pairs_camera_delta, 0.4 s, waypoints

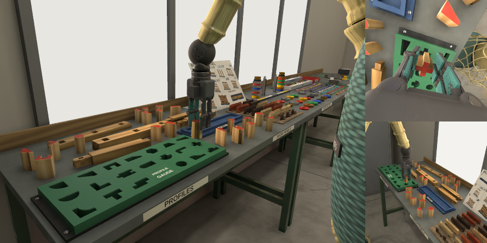R 58 2 860, -1 96 29, 73 21 -65, 37. Base. Camera 354, 1 -96 -29

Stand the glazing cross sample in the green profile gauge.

position x=+0 y=+35 z=+13 rotation rx=+0.3 ry=+0.0 rz=+0.0 grip=-10 | base forward=+0 left=+0 turn_left=+0.0
